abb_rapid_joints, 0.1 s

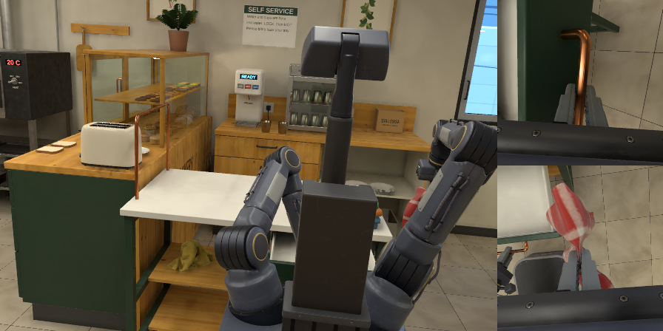R joints 19 -9 12 101 -17 70 -5, 381 -336 1032, 26 0 -97, -2 -100 0, 3. L joints -23 70 22 131 -140 70 70, 360 -47 696, 67 -21 -71, -73 -2 -68, 12. Torso joints 401. Base. Camera -952 80 1452, 96 11 -27, 13 -99 6
T_ROB_R: MoveAbsJ [19.4,-8.8,12.3,100.6,-16.7,70.4,-5.4], vmax, fine, tool0;
T_ROB_R: g_MoveTo 3.5;
T_ROB_L: MoveAbsJ [-22.7,70.2,21.5,131.5,-139.6,70.4,70.1], vmax, fine, tool0;
T_ROB_L: g_MoveTo 11.9;
Set_torso [401.3];
Set_base [0.0,0.0,0.0];

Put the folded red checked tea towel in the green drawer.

T_ROB_R: MoveAbsJ [19.4,-8.9,12.3,100.6,-16.7,70.5,-5.4], vmax, fine, tool0;
T_ROB_R: g_MoveTo 5.0;
T_ROB_L: MoveAbsJ [-23.1,70.1,21.8,132.1,-138.3,70.1,69.6], vmax, fine, tool0;
T_ROB_L: g_MoveTo 7.9;
Set_base [0.0,0.1,0.0];
